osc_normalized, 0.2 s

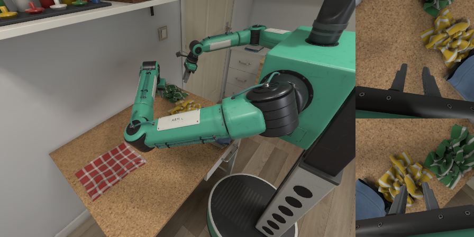R 678 -127 995, 21 27 -94, 78 -63 0, 30. L 680 113 996, 19 -27 -94, -81 -58 0, 30. Base. Camera 14 655 1555, 52 -54 -66, -75 -66 -4

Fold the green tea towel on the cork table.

[0.068, -0.111, 0.017, 0.001, 0.002, 0.012, 0.45, 0.062, -0.189, 0.016, 0.000, 0.000, 0.000, 0.45, 0.000, 0.000, 0.000]
